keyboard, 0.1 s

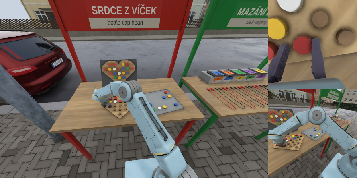R -215 627 546, 23 94 26, 77 -1 -63, 42. Base. Camera 659, 0 62 79, 100 0 0

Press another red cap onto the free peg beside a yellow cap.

> d1 r6 s1
